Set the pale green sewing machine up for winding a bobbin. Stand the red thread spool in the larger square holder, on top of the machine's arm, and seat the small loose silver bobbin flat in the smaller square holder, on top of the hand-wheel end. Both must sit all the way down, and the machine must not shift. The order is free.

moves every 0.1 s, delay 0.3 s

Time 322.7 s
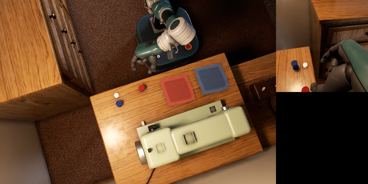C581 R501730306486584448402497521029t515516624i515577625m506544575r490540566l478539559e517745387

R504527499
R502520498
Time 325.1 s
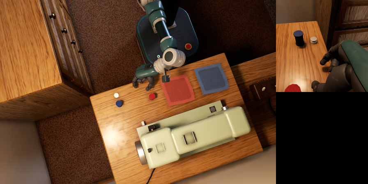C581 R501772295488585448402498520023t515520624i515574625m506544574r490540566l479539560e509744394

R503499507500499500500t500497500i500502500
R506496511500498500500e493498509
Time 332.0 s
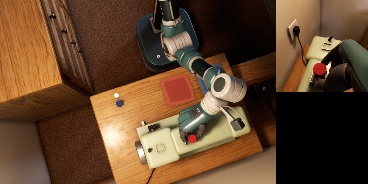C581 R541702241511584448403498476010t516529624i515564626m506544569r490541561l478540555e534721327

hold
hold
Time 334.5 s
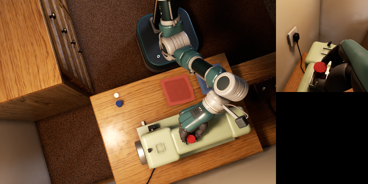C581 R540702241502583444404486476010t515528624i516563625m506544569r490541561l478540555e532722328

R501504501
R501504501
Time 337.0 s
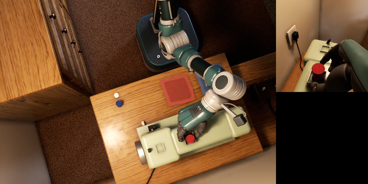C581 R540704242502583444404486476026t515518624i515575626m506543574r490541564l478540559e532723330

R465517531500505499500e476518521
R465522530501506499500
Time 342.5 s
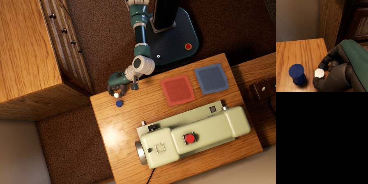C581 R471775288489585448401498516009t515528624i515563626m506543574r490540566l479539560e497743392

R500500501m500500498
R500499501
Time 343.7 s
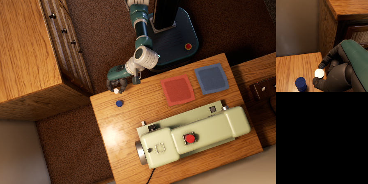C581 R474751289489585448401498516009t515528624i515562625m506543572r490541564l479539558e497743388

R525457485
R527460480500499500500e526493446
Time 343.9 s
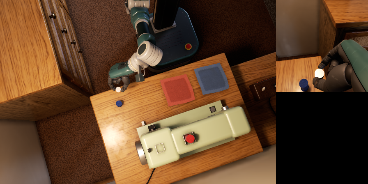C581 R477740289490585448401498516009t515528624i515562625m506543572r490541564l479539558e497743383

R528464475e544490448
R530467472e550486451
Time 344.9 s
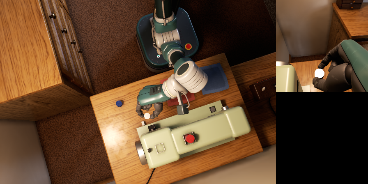C581 R506705258491585448401498514009t515528624i515562625m506543572r490541564l479539558e526729335

R513501480
R509503487
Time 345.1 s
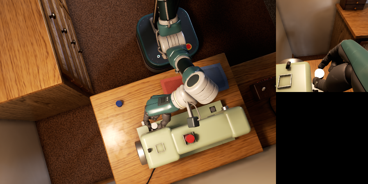C581 R512702250491585448401498514009t515528624i515562625m506543572r490541564l479539558e530724330

R505502495
hold
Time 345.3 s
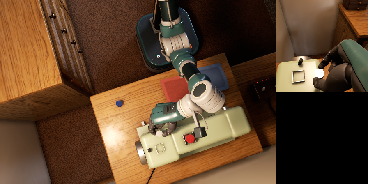C581 R515702245491585448401498514009t515528624i515562625m506543572r490541564l479539558e533720326

hold
hold
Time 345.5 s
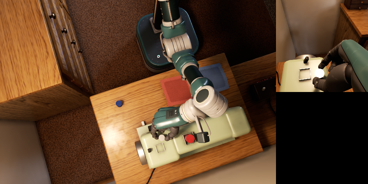C581 R517703241491585448401498514009t515528624i515562625m506543572r490541564l479539558e534718325

hold
hold
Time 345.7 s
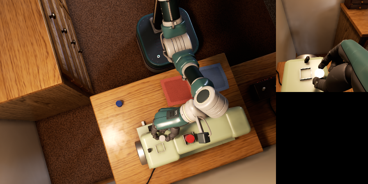C581 R517702241491585447401498514009t515528624i515562625m506543572r490541564l479539558e534718325

hold
R500501502
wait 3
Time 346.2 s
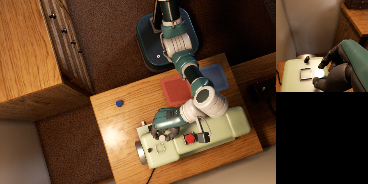C581 R517702241491585447401498513009t515528624i515562625m506543572r490541564l479539558e534718325

R500500494
R499501487e496491490
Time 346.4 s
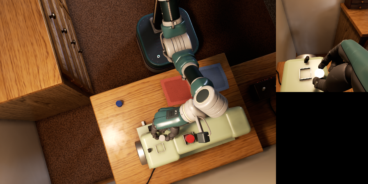C581 R517703242491585447401498513009t515528624i515562625m506543572r490541564l479539558e534718325

R499502484
R498503484
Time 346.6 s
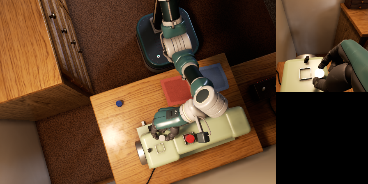C581 R517703241491585447401498513009t515528624i515562625m506543572r490541564l479539558e534718325

R499505489
R500506494
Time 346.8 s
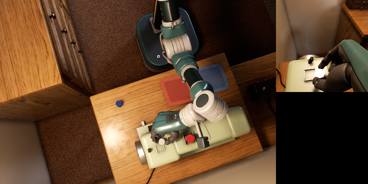C581 R517703238491585448401498513009t515528624i515562625m506543572r490541564l479539558e534717324

R501506498
R501506501
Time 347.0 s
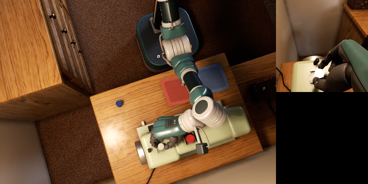C581 R516704234491585448401498514009t515528624i515562625m506543572r490541564l479539558e533715322

R501506502
R501504502
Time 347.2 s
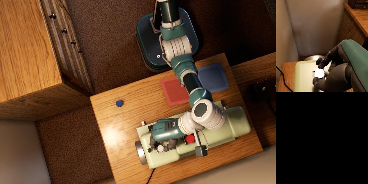C581 R516705233491585448401498513009t515528624i515562625m506543572r490541564l479539558e533715321

hold
R500502501
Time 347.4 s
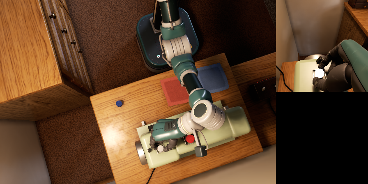C581 R516707233491585448401498513009t515528624i515562625m506543572r490541564l479539558e533715322

hold
hold
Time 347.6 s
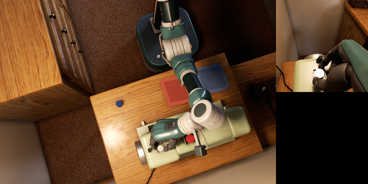C581 R516707233491585447401498513009t515528624i515562625m506543572r490541564l479539558e533716322

R501502501
Rt500501500
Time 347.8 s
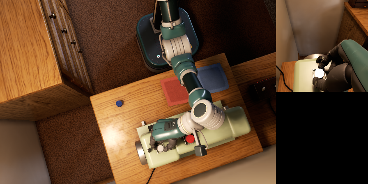C581 R516707233491585447401498513009t516528624i515562625m506543572r490541564l479539558e533716322

Rt500499500i500501500
Rt500498500i500502500
Rt500497500i500503500
Rt500497500i500504500
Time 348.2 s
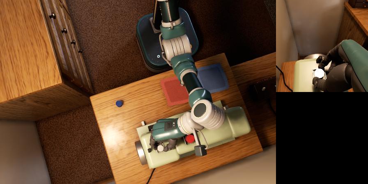C581 R516707233491584447401498513009t516528624i515562625m506543572r490541564l479539558e533716322

Rt499494500i499509500
Rt499493500i499510500m500500501r500500501l500500501
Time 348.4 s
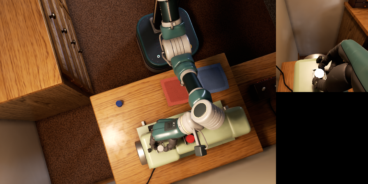C581 R516707233491585447401498513010t516528624i516562625m506543572r490541564l479539558e533716322

Rt499493500i499508500r500500502
Rt500498500i500502500m500500502
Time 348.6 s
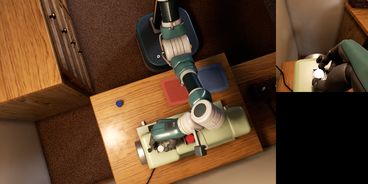C581 R516707233491585447401498513012t516526624i516563625m506543572r490541564l479539558e533716322

R500498502i500501501l500500501
R500489503t500504500
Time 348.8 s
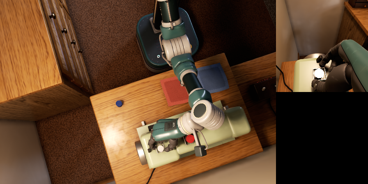C581 R516708233491585448401498513020t515522624i515570625m506543572r490541564l479539558e533716322

R501478506m500500499r500500499l500500499
R502468512t500502500m499500500r500499500l500500501
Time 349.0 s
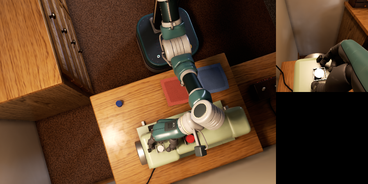C581 R516708233491585448401498513024t515519624i515572625m506543573r490541566l479539559e533716322

R503464520i500499500l500500501e501488491
R504462528m500500501l500500501e504490493
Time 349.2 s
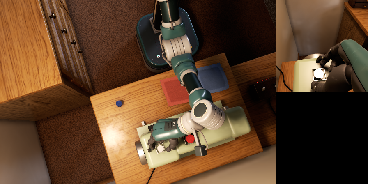C581 R516706233491585448401498513022t515520624i515572626m506543574r490541566l479539559e533715322

R504464532e518490499
R505470532e528491504
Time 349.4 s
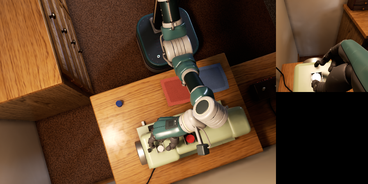C581 R516699235491585447401498513020t515522624i515572626m506543574r490541565l479539559e534713320

R504477529e527491505
R503485522e520493504
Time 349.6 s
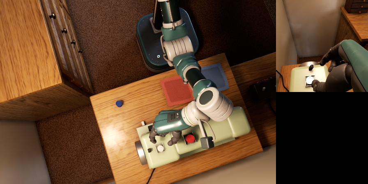C581 R517691240491584447401498513020t515522624i515572626m506543574r490540566l478539560e534711319

R502490515e514494502
R501495508e507495500
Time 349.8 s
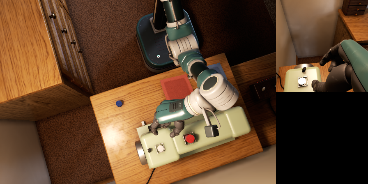C581 R518684247492584447401498513020t515522624i515572626m506543574r490540566l478539560e540710320

hold
R501500502
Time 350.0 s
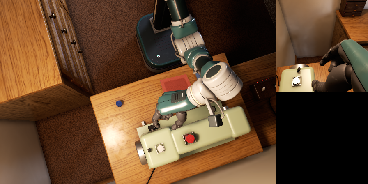C581 R519680252492584447401498513020t515522624i515572626m506543574r490540566l478539560e545709322

hold
hold
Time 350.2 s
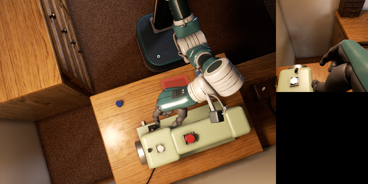C581 R519679254491585447401498513020t515522624i515572626m506543574r490540566l478539560e547708322

hold
hold
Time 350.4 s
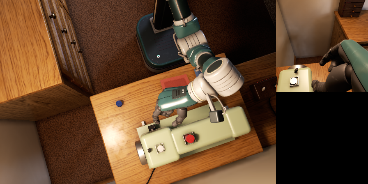C581 R519679254491585447401498513020t515522624i515572626m506543574r490540566l478539560e547708322

hold
hold
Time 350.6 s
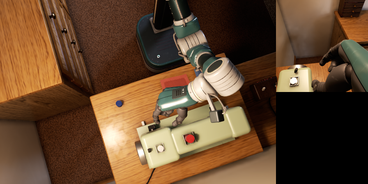C581 R519679254491585447401498513020t515522624i515572626m506543574r490540566l478539560e547708322

hold
hold
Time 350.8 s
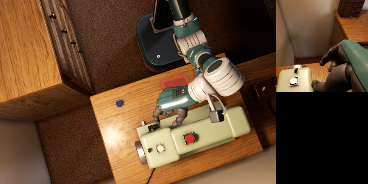C581 R519679254491585447401498513020t515522624i515572626m506543574r490540566l478539560e547708322

hold
hold
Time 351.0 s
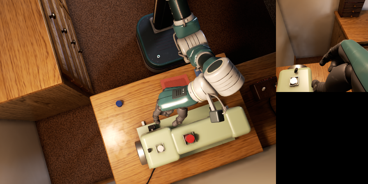C581 R519679254491585447401498513020t515522624i515572626m506543574r490540566l478539560e547708322

done
